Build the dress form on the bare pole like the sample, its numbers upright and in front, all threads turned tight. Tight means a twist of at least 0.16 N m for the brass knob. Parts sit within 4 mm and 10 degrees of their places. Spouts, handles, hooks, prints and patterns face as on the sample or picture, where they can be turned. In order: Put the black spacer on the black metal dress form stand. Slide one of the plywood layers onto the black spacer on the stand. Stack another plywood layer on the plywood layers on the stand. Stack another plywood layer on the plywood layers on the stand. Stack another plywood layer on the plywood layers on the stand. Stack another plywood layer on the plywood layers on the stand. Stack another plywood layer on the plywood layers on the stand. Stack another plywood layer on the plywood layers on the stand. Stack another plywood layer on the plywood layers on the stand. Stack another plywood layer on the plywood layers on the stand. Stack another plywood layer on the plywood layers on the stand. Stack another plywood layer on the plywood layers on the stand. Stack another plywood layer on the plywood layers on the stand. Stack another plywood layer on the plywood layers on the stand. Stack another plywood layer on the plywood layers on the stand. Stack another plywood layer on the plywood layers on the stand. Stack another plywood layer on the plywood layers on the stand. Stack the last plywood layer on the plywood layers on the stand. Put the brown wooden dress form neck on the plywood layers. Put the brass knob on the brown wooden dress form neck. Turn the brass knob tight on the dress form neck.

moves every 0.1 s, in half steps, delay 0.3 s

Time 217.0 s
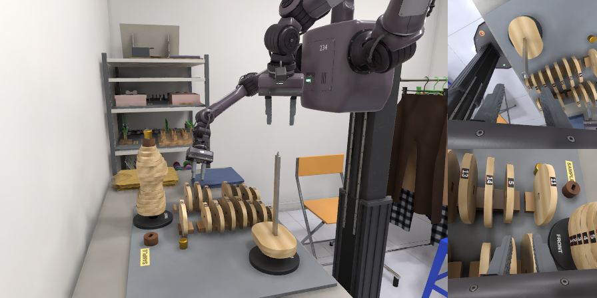C514 R467608552498580440407476471027e528513622 L536535456507597523404500527049e595437405

R480510530512504487500
R492504515
hold
hold
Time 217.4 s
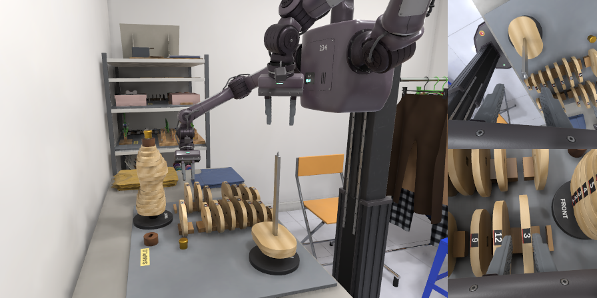C514 R457613565511586450403498474027e515515606 L536535456507597523404500527049e596437405

hold
R504498501
hold
R504498497
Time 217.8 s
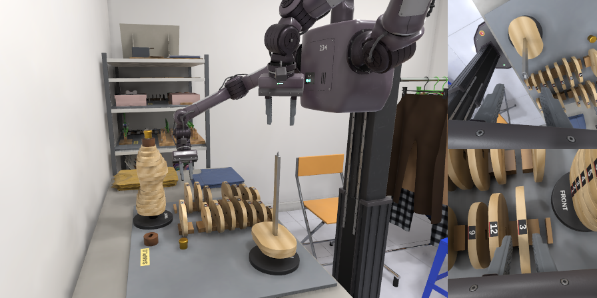C514 R456614567512587453403500475027e512515601 L536535455506597523404500527049e596437405

R507496495
R506496497
hold
hold
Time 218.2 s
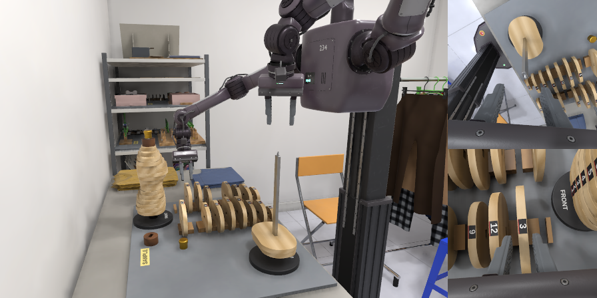C514 R456614567512587453403500475027e512515601 L536535455507597523404500527049e596437405

hold
R503506496
R503514496
R504526497
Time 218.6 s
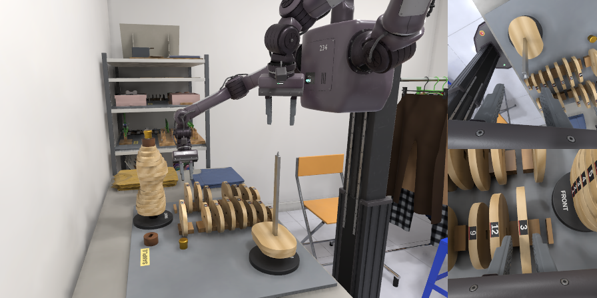C514 R456614566512587453403500475027e513515602 L536535456507597523404500527049e596437405

R504536497e486518456
R503532496e488514456
R502518498
R504506499
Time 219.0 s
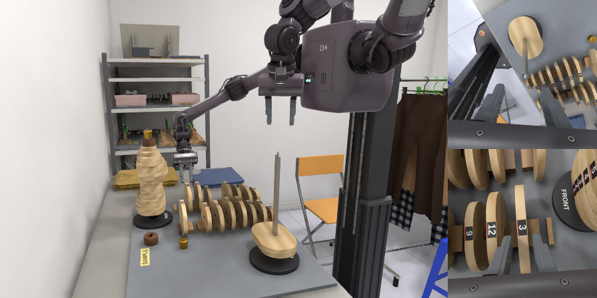C514 R456617566513587453403500475027e512517598 L536535455507597523404500527049e596437405

hold
hold
R506498501500500500473
hold
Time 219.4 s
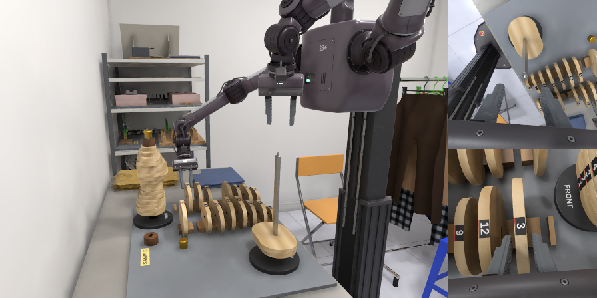C514 R455623566513587453403500475027e510519593 L536535455507597523404500527049e596437405

hold
hold
R504496499
hold
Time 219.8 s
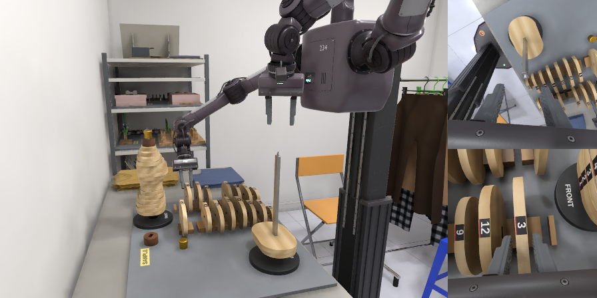C514 R456623566513587453403500475027e510519593 L536535455507597523404500527049e596437405

hold
hold
hold
hold
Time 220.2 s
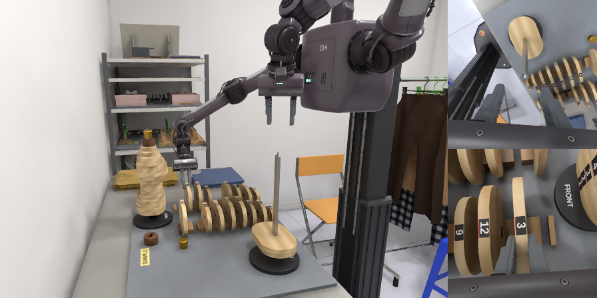C514 R455623566513587453403500475015e510519592 L536535455507597523404500527049e596437405

hold
hold
R506496497
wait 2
R506496501
hold
R506492499
R506480499
R506464499
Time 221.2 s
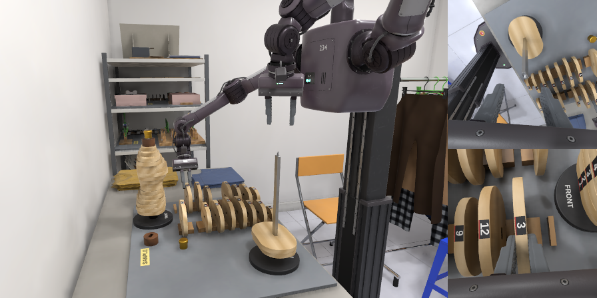C514 R456623566513587453403500475015e510519593 L536535455507597523404500527049e596437405

R507436495
R509414491
R515410480497500506500
R521420464494500511500
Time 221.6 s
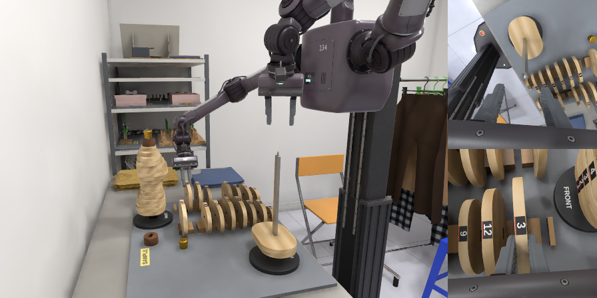C514 R456619566512587453403500475015e511517598 L536535455507597523404500527049e596437405

R531434450492502517500
R539446435489502523500
R545458423486500528500
R550464416484500532500
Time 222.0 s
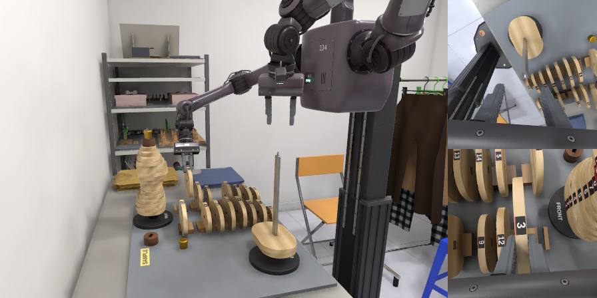C514 R458602562508587452403495475015e518509614 L536535456507597523404500527049e596437405

R552464414483502534500
R552462416483502534500
R555460419484502532500
R557458421484502532500
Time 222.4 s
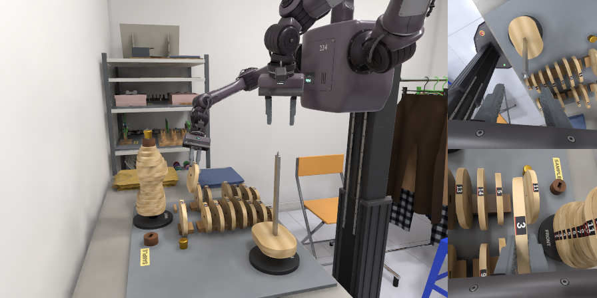C514 R467592546490582444406473478015e530506626 L536535456507597523404500527049e596437405

R559456423486500532500
R558456427486500532500
R562454430484500532500
R564450432484500532500e501528492
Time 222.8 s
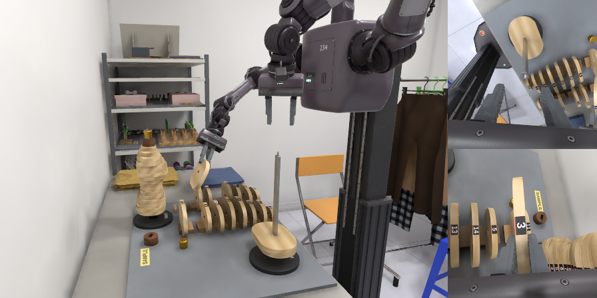C514 R478584528469570436416448485015e537504631 L536535455507597523404500527049e595437405

R565446434484502530500
R567442436484502530500
R569442439484500532500
R570442441484500532500
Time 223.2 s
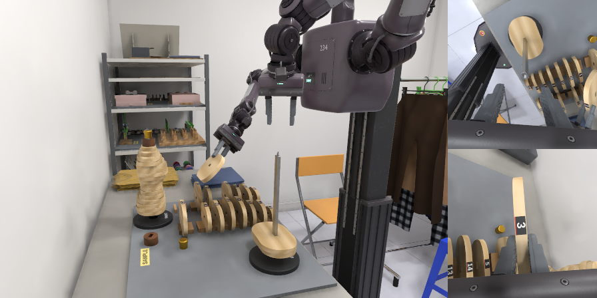C514 R491574512453553430431428491015e539508631 L536535455507597523404500527049e596437405

R570444443486502532500
R572446445488502533500
R574456445492504533500
R576466446496506532500e545590421
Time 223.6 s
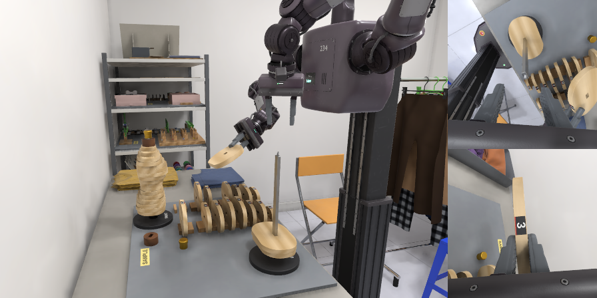C514 R506562498443533425449414501015e541523625 L536535455507597523404500527049e596437405

R580476446502506533500e550578416
R582486446506506531500
R581498450508506529500
R575502455510508528500
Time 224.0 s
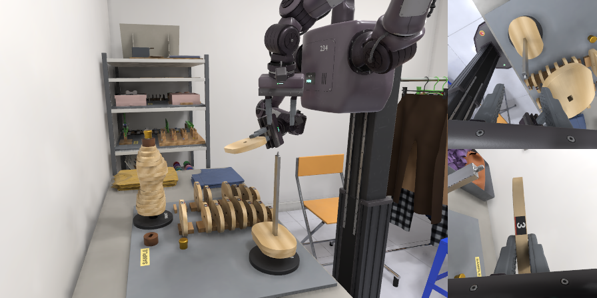C514 R522552486435513425471405508015e550544610 L536535455507597523404500527049e595437405

R557504467509506521500
R535502480504502513500e536514471
R515500494501500506500
hold
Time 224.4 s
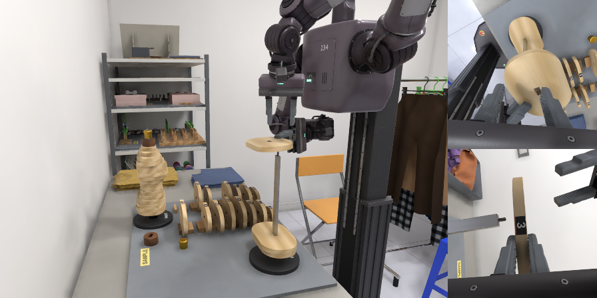C514 R539551475429503430494400502015e564557592 L536535455507597524404500527049e595437405

hold
R502498502
hold
hold
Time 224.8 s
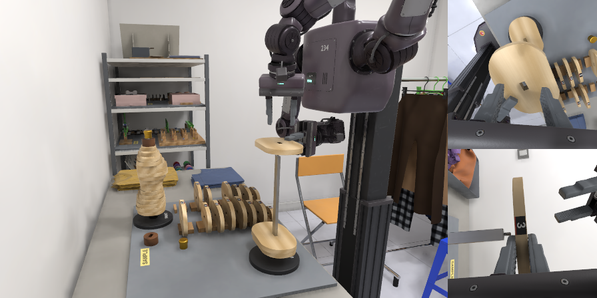C514 R544552472428501431500400500015e569559588 L536535455507597524404500527049e595437405

R501500504
R499500506
hold
hold
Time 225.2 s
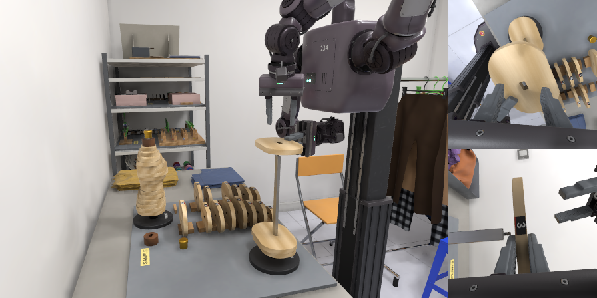C514 R544552471428501431500400500015e569559588 L536535455506597524404500527049e595437405

hold
hold
R501504504
R501510504
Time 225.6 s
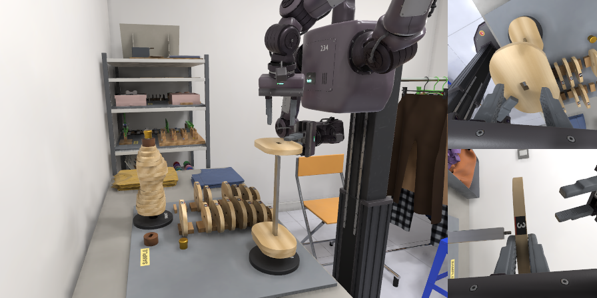C514 R543552472428501431499400500015e569559589 L536535455507597524404500527049e595437405

R501516504500502502500
R501520504
R501524504500500500500
R501528504
R501544504
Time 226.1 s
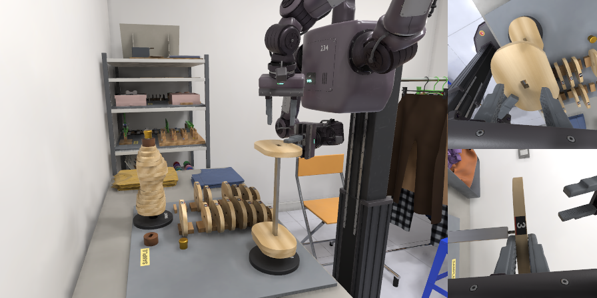C514 R543554472428500431500400500015e569559589 L536535455507597524404500527049e595437405

R504564503
R502580502
R502594502
R502598502e511504479
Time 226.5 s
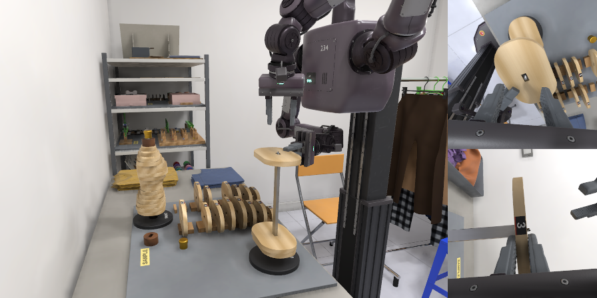C514 R543562472428500431500400500015e569558589 L536535455506597524404500527049e595437405

R502600502e514506472
R502600502e518508468
R504600503e525508461
R502598502e531506452
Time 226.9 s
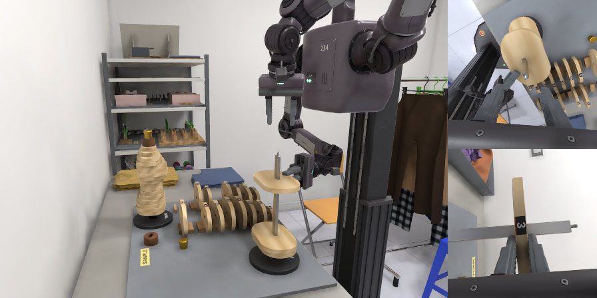C514 R543582472428500431500400500015e572559587 L536535455506597524404500527049e595437405

R502594502e532504444
R502574502
R502546502500500498510
R503522504500500498509
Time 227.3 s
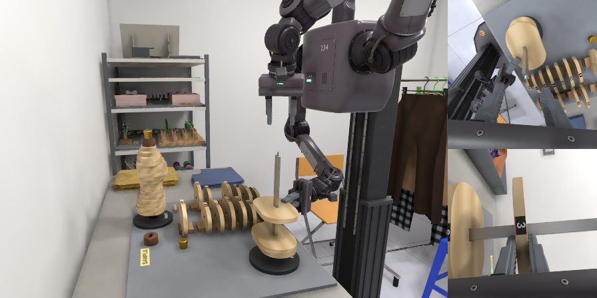C514 R543605472428500431500400500015e578561578 L536535455507597524404500527049e595437405

hold
hold
hold
hold
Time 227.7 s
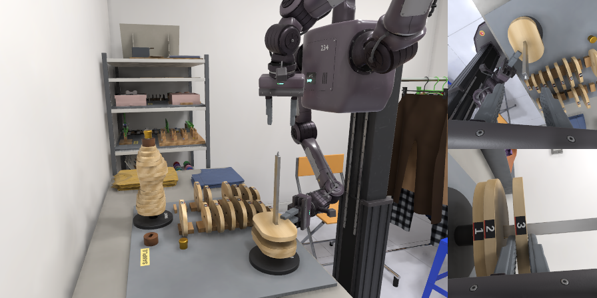C514 R543616472428500431499400500015e582561569 L536535455507597524404500527049e595437405

R500498502
hold
hold
R516504516500498502500
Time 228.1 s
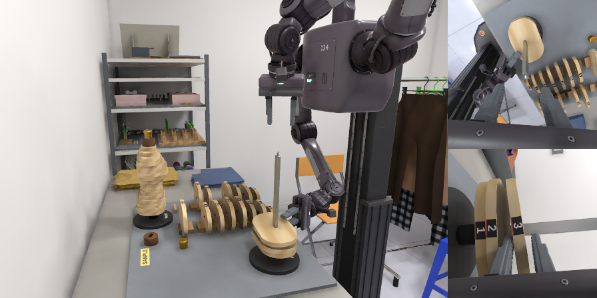C514 R544616473428501431499400500024e582561569 L536535455507597524404500527049e595437405

R530508532500494500500
R536502545501494496500
R527488552501494492500
R501476557504496482500e449488592
R472466557508500471500e427478605
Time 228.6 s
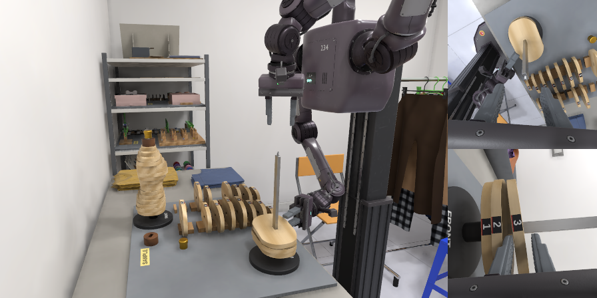C514 R547618476429501429499400499024e583561572 L536535455507597524404500527049e595437405

R458462555511500465500
R457462553511500465503
R461466551509500465500
R463470548508500467500
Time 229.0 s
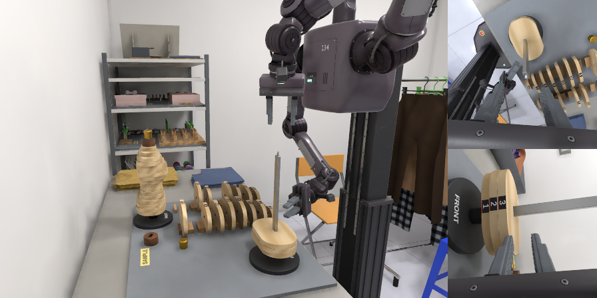C514 R547613487432514428485401495024e574558592 L536535455506597524404500527049e595437405

R466478546508500467500
R464484544509500465500
R466490542509500465500
R468496540511502465500
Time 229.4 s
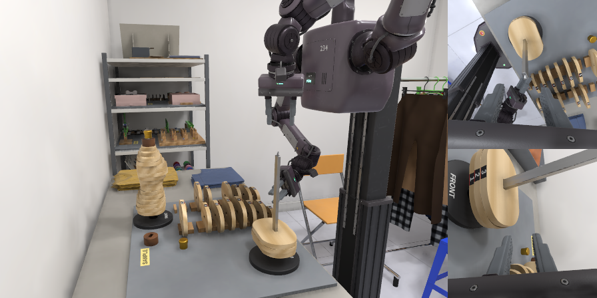C514 R538606499439537430459410487027e562547611 L536535455507597524404500527049e595437405

R471502538511502465500
R473506537509502465500
R475512535509502463500
R475518533511500463500
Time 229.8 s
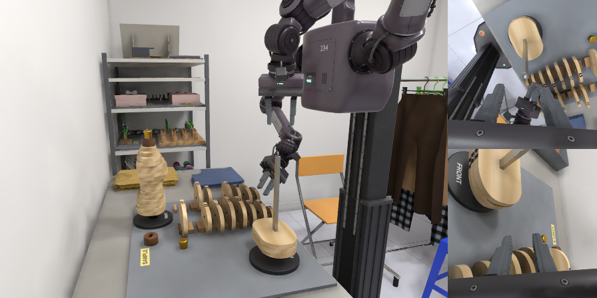C514 R530604508451558434436425482027e553534622 L536535455507597524404500527049e595437405

R477522533511500465500
R477522533511502463500
R479522534509502463500
R479522534511502463500
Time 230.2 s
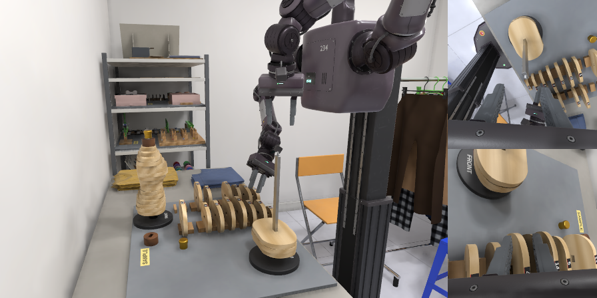C514 R524607516469573440418447478027e546522628 L536535455507597523404500527049e595437405

R482522532511502463500e468496484
R480518532511502465500
R471516533510498467500
R468512530510496473500
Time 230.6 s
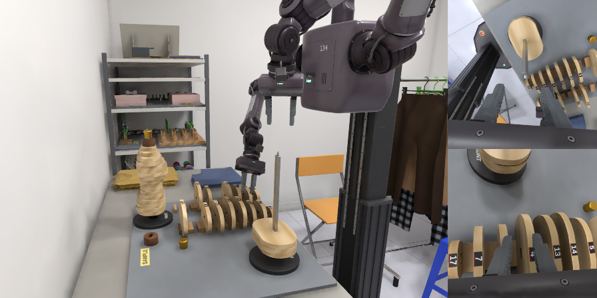C514 R518612524489583446407473476027e540518627 L536535455507597523404500527049e595437405

R480504517506498485500
R495500505
hold
hold
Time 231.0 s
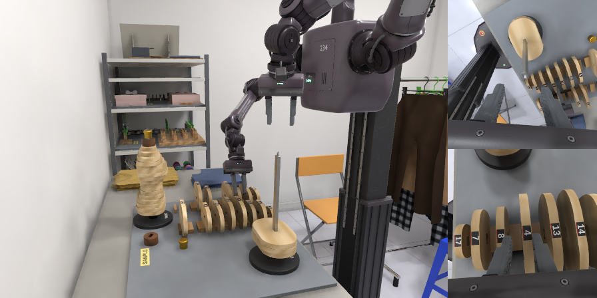C514 R512616531510587452403498475027e534519623 L536535455507597523404500527049e595437405

R502506498
R500516498
R500530498
R500538498
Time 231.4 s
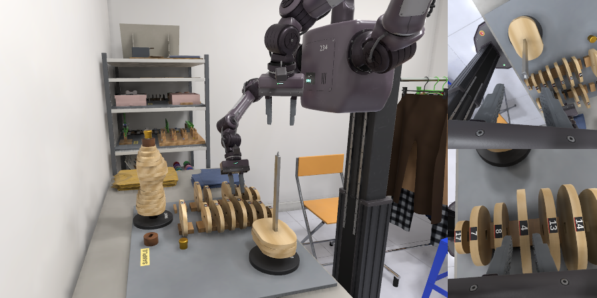C514 R511616531512587453403500475027e533519622 L536535455506597523404500527049e596437405

R502532500
R502520500
R502508500500500500500
hold
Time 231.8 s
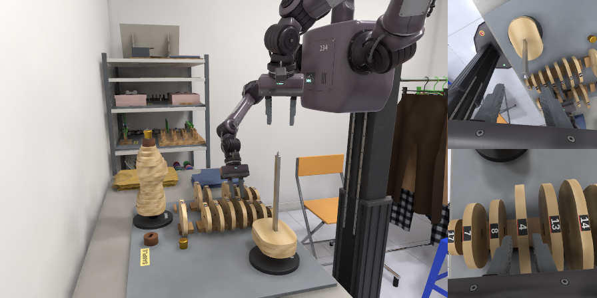C514 R510622531513587453403500475027e533522620 L536535455507597523404500527049e595437405

hold
R502498500500500500473
R502500500
hold
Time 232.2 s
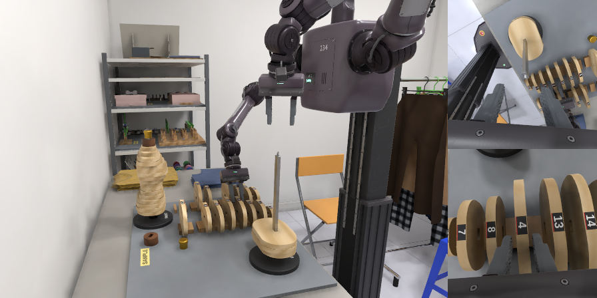C514 R510625531513587453403501475027e533524619 L536535455507597523404500527049e596437405

hold
hold
hold
hold
hold
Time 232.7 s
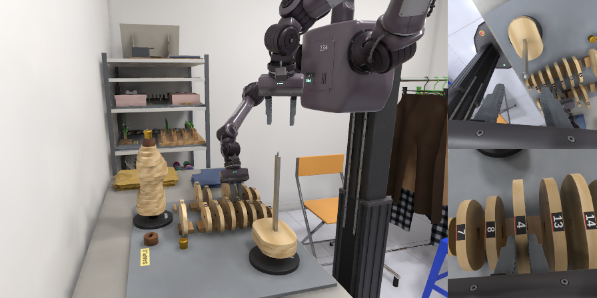C514 R510625531513587453403500475015e533524619 L536535455507597523404500527049e596437405

R502482498
R503460496
R506434489
R509416479498500502500
R514414472497498508500
R517422466494498513500
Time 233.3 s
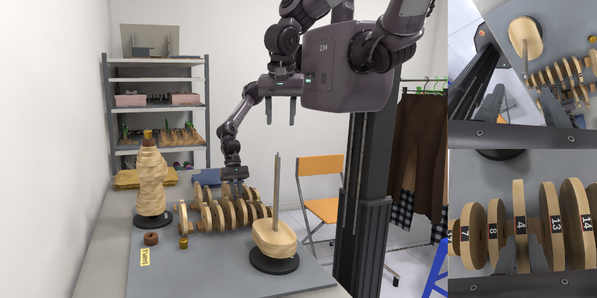C514 R510621531513587453403501475015e533522620 L536535455507597523404500527049e596437405

R521438462491496519500
R525452463487494524500
R529464462484494530500
R531470462483494534500
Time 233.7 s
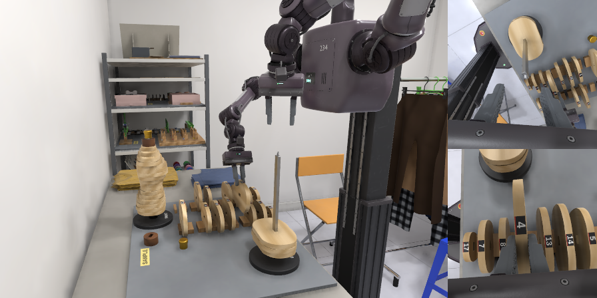C514 R513603525508587452404495474015e533517624 L536535455507597523404500527049e596437405

R529470462485494534500
R529468464485494534500
R523462461483496534500
R518458458483498534500
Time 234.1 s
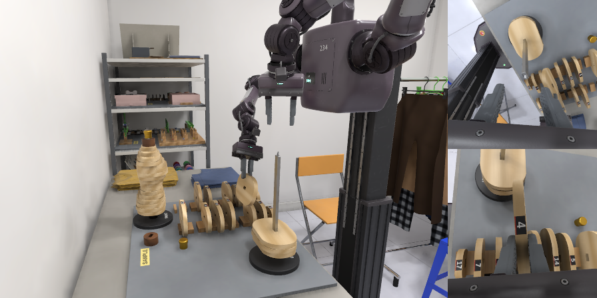C514 R518595516492581443409471472015e537515627 L536535455507597524404500527049e596437405

R510452457485500534500
R504444456485502534500e508534485
R496438455485504534500
R488432454487506535500
